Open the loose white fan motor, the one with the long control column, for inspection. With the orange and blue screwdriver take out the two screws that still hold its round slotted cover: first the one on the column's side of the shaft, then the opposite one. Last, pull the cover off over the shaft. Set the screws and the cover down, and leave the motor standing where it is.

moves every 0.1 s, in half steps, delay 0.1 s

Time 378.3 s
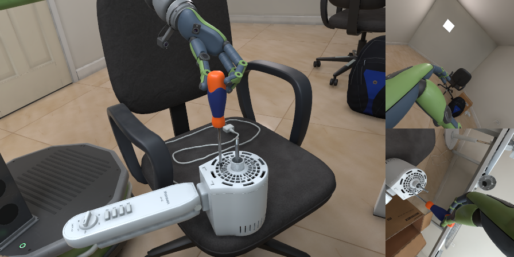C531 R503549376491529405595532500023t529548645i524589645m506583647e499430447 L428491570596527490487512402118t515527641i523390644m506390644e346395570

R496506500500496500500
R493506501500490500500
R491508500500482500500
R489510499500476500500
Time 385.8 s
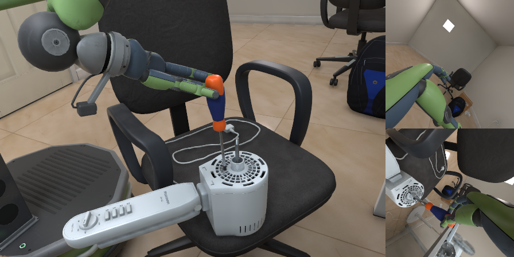C531 R506550370595529487503531595023t529547645i524588645m506582647e493458407 L428491570596527490487512402118t515527641i523390644m506390644e346395570

R498476499e495466491
hold
hold
hold
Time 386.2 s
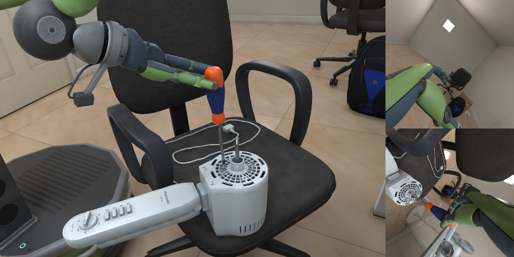C531 R506547370595529487503532595023t529547645i524588645m506582647e492452405 L428491570596527490487512402118t515527641i523390644m506390644e346395570

R499498502500520500500e491468487
R499498506500542500500e487440485
R497496514500572500500
R496496522500594500500
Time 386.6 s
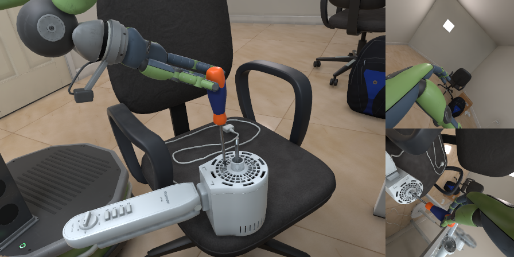C531 R506547370592529475515532594023t529547645i524588645m506582647e491448404 L428491570596527490487512402118t515527641i523390644m506390644e346395570

R495496529502604501500e505428536
R494498530502606501500e508436544
R493498528502602501500e509442549
R498498528500600500500e512448557
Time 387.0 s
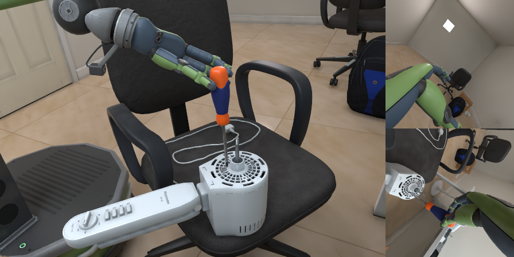C531 R505547371566529430562532572023t529547645i524588645m506582647e492437408 L428491570596527490487512402118t515527641i523390644m506390644e346395570

R501498525500598500500e511454559
R506496525500598500500e509458560
R509498522500598500500e508462557
R513496520501598498500e506470552
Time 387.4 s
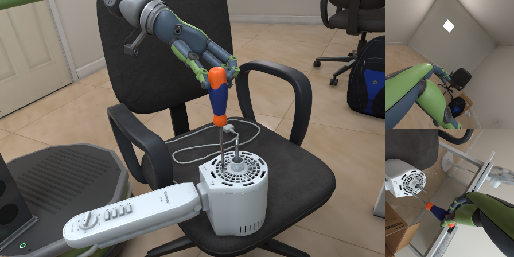C531 R503547373521528406590532529023t529547645i524588645m506582647e493429417 L428491570596527490487512402118t515527641i523390644m506390644e346395570

R515498519501596498500e506480543
R518498518501594498500e506490529
R519498516503584499500
R516498512503566499500
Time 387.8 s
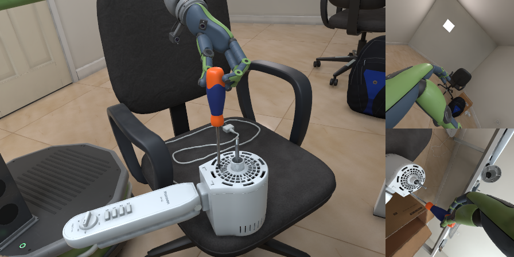C531 R503547376471528408593532481023t529547645i524588645m506582647e494425424 L428491570596527490487512402118t515527641i523390644m506390644e346395570

R510500507503542499500
R501504503501518498500
R498506499501502498500
R496504498
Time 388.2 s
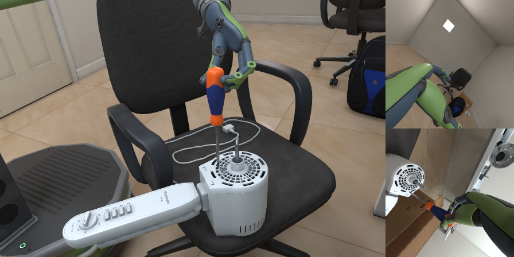C531 R503547378451529418586532460023t529547645i524588645m506582647e495426425 L428491570596527490487512402118t515527641i523390644m506390644e346395570

R496502498500496500500
hold
R498498499
hold
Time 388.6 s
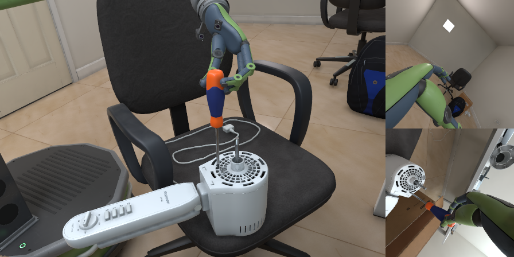C531 R503548378453529417587532462023t529547645i524588645m506582647e495427425 L428491570596527490487512402118t515527641i523390644m506390644e346395570

hold
hold
hold
R499496497
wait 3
R497498496506500496500
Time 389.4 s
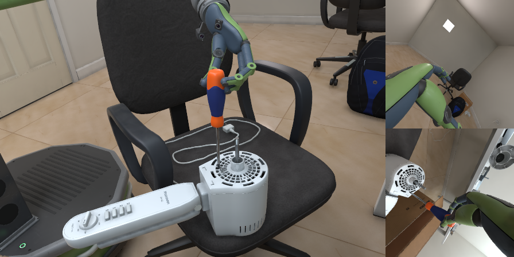C531 R503548378453529417587532462023t529547645i524588645m506582647e495426425 L428491570596527490487512402118t515527641i523390644m506390644e346395570

R498498495510502494500
R498500495510500494500
R497502496506498496500
R496504498
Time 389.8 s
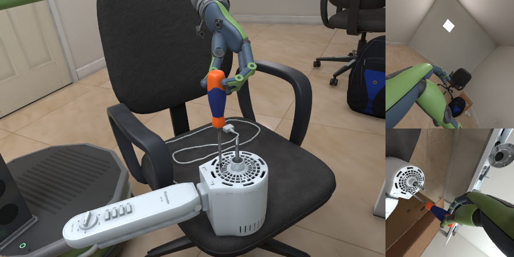C531 R503548377453534418588531463023t529547645i524588645m506582647e494425424 L428491570596527490487512402118t515527641i523390644m506390644e346395570

R496504498
R496504498
R497504501
hold
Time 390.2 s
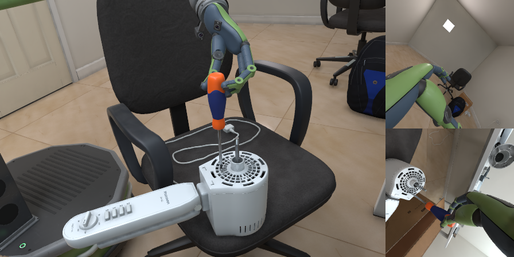C531 R503549377454535418588531464023t529547645i524588645m506582647e494425424 L428491570596527490487512402118t515527641i523390644m506390644e346395570

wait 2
R497496501
R497492501
R499492502
hold
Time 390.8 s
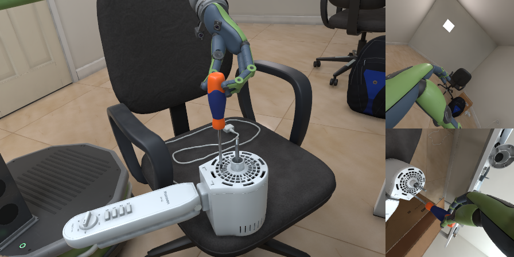C531 R503549377454535418588531464023t529547645i524588645m506582647e494425424 L428492570596527490487512402118t515527641i523390644m506390644e346395570

R499496502
R499500502
R499502502
R499504502
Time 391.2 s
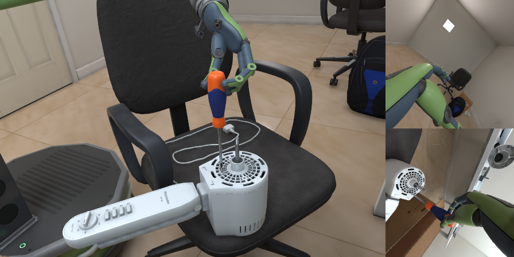C531 R503548377454535418588531464023t529547645i524588645m506582647e494425424 L428491570596527490487512402118t515527641i523390644m506390644e346395570

hold
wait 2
R498502499
R498504499500498500500
R497506501500494500500
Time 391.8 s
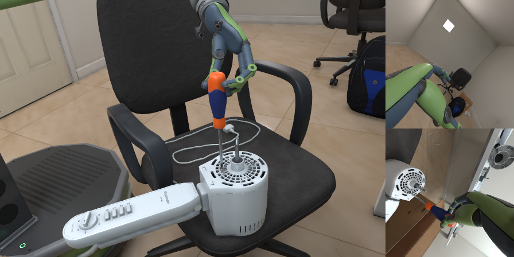C531 R504549378454534418588531464023t529547645i524588645m506582647e494425424 L428491570596527490487512402118t515527641i523390644m506390644e346395570

R495508502502492501500
R492508503502486501500
R490512502502480501500
R488514501502470501500e501510494
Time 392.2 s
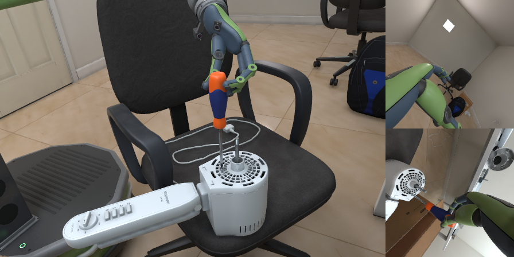C531 R504549378457534416589531467023t528547646i524588645m506582647e494426425 L427491570596527490487512402118t515527641i523390644m506390644e346395570

R487514500502464501500e501510489
R485514499504456502500
R484514497503452504500
R483512494503450504500
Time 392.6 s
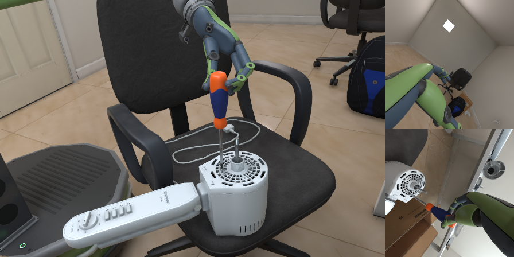C531 R504550377473534410594530483023t526547646i523588645m505582647e494426424 L427491570596527490487512402118t515527641i523390644m506390644e346395570

R481512493503452504500
R485512495503464504500
hold
hold
